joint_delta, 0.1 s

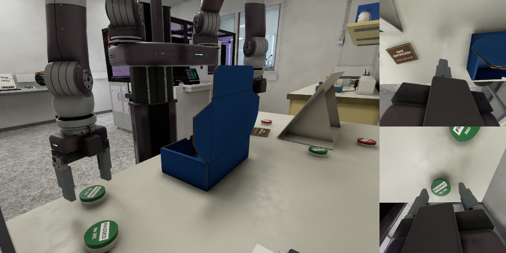R joints 37 57 37 73 0 13 -61, 370 -421 46, 0 0 -100, 41 -91 0, 76. L joints -10 35 42 96 0 7 10, 375 131 127, -1 0 -100, -1 -100 0, 0. Torso joints 842. Base. Camera 809 -464 283, -77 57 -28, 59 80 -2

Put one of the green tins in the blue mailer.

R499503507501499485505500 L500501500499500501500501 B500500500
